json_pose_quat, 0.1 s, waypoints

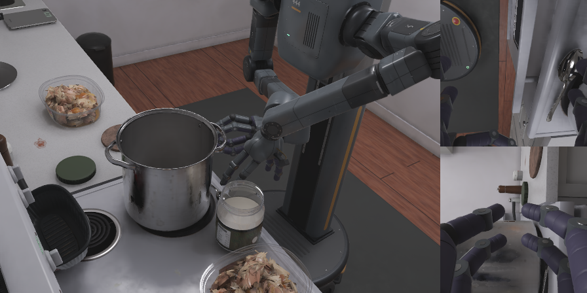R 450 6 83, 88 -47 -4, -7 -4 -100, 20, tips 22 -20 176, 22 19 176, -22 19 176, -22 -19 176. L 455 192 44, 13 -14 -98, 99 -2 13, 151, tips 22 88 176, 22 -88 176, -22 -88 176, -22 88 176. Camera 1227 972 1006, -50 -61 -61, -80 59 6
{"right": {"position": [0.450, 0.006, 0.083], "rotation": [0.336, -0.390, 0.607, -0.606], "gripper": 0.020, "thumb": [0.022, -0.020, 0.176], "index": [0.022, 0.019, 0.176], "middle": [-0.022, 0.019, 0.176], "ring": [-0.022, -0.019, 0.176]}, "left": {"position": [0.455, 0.192, 0.044], "rotation": [0.096, 0.714, 0.693, -0.003], "gripper": 0.151, "thumb": [0.022, 0.088, 0.176], "index": [0.022, -0.088, 0.176], "middle": [-0.022, -0.088, 0.176], "ring": [-0.022, 0.088, 0.176]}}

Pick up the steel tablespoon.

{"right": {"position": [0.456, 0.029, 0.064], "rotation": [0.303, -0.435, 0.644, -0.552], "index": [0.022, 0.020, 0.176], "middle": [-0.022, 0.020, 0.176]}, "left": {"position": [0.458, 0.190, 0.040], "rotation": [0.097, 0.714, 0.693, 0.000]}}
